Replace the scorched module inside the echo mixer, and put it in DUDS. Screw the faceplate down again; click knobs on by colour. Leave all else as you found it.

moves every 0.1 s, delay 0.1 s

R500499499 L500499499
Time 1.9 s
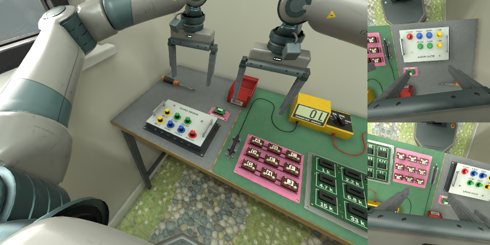C547 R558585345500600500409500542128e620531289 L507585381500600500409500542128e427537360 E525547

R500497499 L500497499
R500492499e499494501 L500491499e502494501
R500483498e500486501 L500483498e502485501
R500474498e500477501 L501474498e502476501
R501468498e500471500 L501467498e503470501
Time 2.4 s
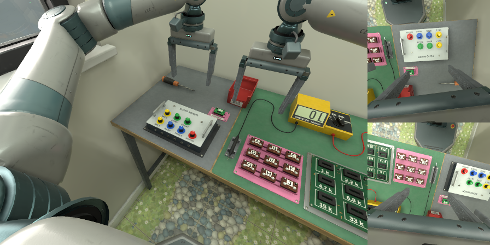C547 R557585344500600500409500542128e620530289 L507585381500600500409500542128e427536359 E525547

R501462498e499467500 L500462498e504467500
R501466499e499470500 L500465499e503470500
R500469499e499473501 L500469499e503473500
R500473499e499475501 L501473499e503475501
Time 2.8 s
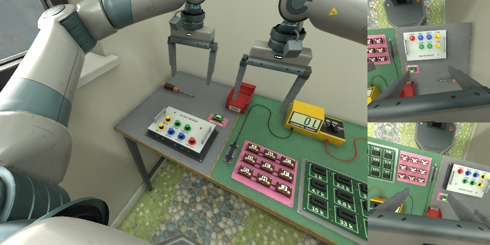C547 R558583345500600500409500543128e620529289 L507584381500600500409500542128e427535359 E525547

R500472499e499475501 L501472499e503474501
R500472498e500475501 L501472498e503474501
R500472498e500474501 L500471498e502473501
R500473498e500474501 L500472498e502473501
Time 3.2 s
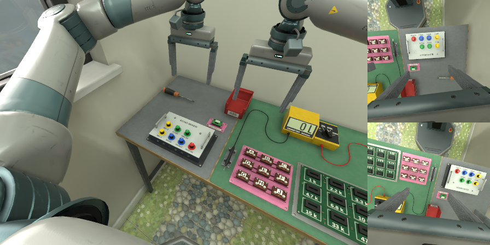C547 R557583344500600500409500542128e620529289 L507584381500600500409500542128e427535359 E525547

R501477499e501477501 L500477498e501475501
R501484499e500485501 L500485498
hold
L500497499
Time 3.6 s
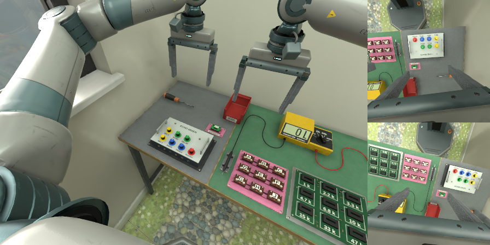C547 R558585345500600500409500542128e620531289 L507586381500600500409500542128e426537360 E525547

hold
R500498498
hold
hold
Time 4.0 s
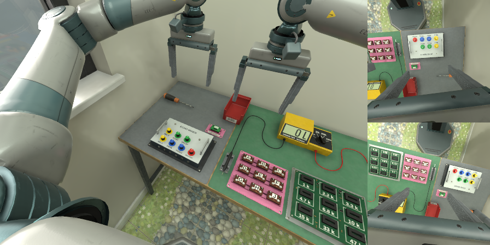C547 R558585344500600500409500542128e620531289 L506585381500600500409500542128e426537359 E525547

R501499498
R504501498500501500500
R512506496500502500500
R523513493501505500500
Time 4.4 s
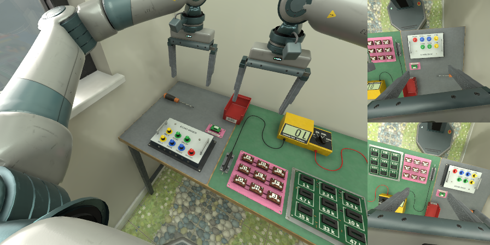C547 R558585344500600500410500543128e621531288 L507585381500600500409500542128e427537359 E525547

R535521488501507500500
R546528483501509501500
R553534478500511501500
R556538472500512500500
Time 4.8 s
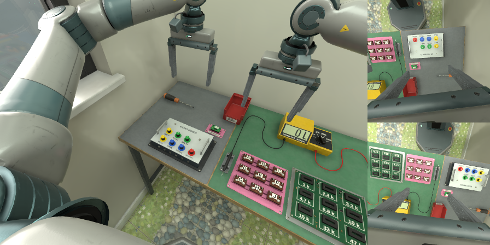C547 R569592341500600501413499550128e632537280 L507585381500600500409500542128e427537359 E525547

R556540468499513500500
R552538465499512500500
R546534466499511500500
R537529469499509500500
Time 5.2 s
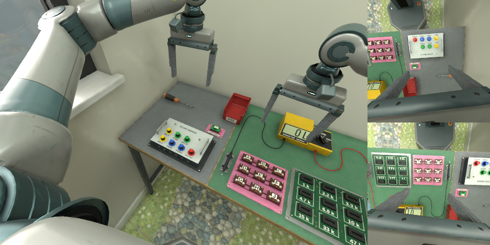C547 R587605331499600500421499561128e645545266 L506585381500600500409500542128e426537359 E525547

R527522476500507499500
R517514484
R508506491
hold
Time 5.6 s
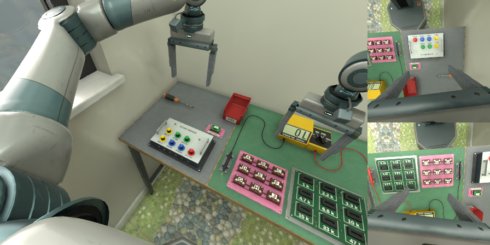C547 R596613324500600500426500567128e650549258 L506585381500600500409500542128e426537360 E525547

hold
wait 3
R499498498
hold
hold
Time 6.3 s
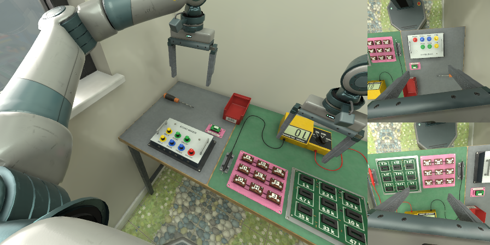C547 R596613324500600500426500567128e650549258 L506585381500600500409500542128e426537360 E525547

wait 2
L502500496
L508505487
L517513472501500500500e510500502
L525521455e515500503
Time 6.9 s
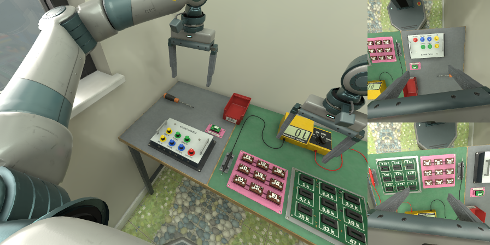C547 R596613324500600500426500567128e650549258 L508586379500600500409500542128e428537360 E525547

L528526442e517499503
L525527437e519501503
L517524445499500500500e516504503
L510516462498500500500e511502502
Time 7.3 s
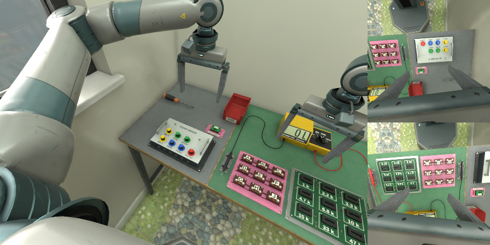C547 R596613324500600500426500567128e650549258 L516595362500600501409499542128e433537361 E525547

L504508479e506502501
hold
hold
hold
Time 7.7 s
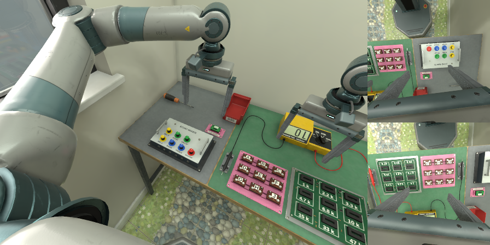C547 R596612324500600500426500567128e650549258 L518597355500600500409500542128e434537361 E525547

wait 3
L499499499
L499498498
hold
hold
L499499499
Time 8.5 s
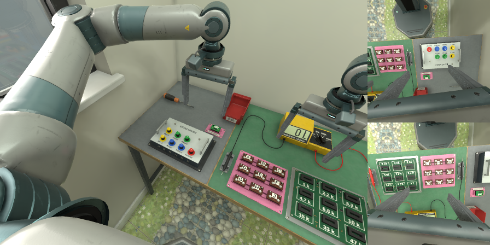C547 R596612324500600500426500567128e650549258 L518597354500600499409500542128e434536361 E525547

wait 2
B500499502
B502497508
B504493518
B507489528
